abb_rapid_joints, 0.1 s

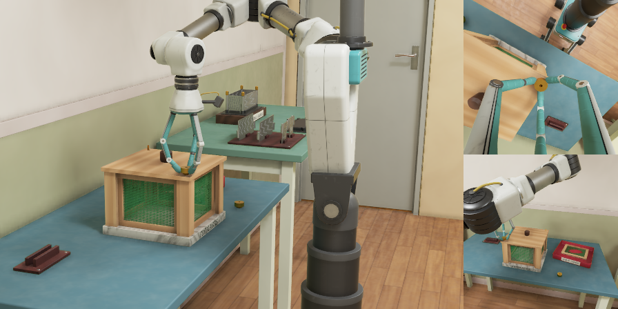R joints 121 41 -124 119 -77 69 164, 400 -115 962, 0 0 -100, 8 100 0, 23, tips 0 -17 199, 15 9 199, -16 9 199. Torso joints 355. Base. Camera -210 1549 1407, 28 -93 -22, -96 -29 2
MoveAbsJ [121.2,40.8,-123.6,118.7,-76.5,68.6,163.6], vmax, fine, tool0;
g_MoveTo 22.6;
Set_thumb [0.0,-17.3,198.6];
Set_index [15.4,9.2,198.8];
Set_middle [-15.7,8.6,198.8];
Set_torso [355.0];
Set_base [0.0,0.0,0.0];

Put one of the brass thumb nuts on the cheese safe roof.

MoveAbsJ [121.1,40.9,-123.4,118.5,-76.5,68.7,161.9], vmax, fine, tool0;
g_MoveTo 10.3;
Set_thumb [0.0,-17.8,199.1];
Set_index [16.0,9.2,199.3];
Set_middle [-16.2,8.6,199.3];
Set_base [0.0,0.1,0.0];
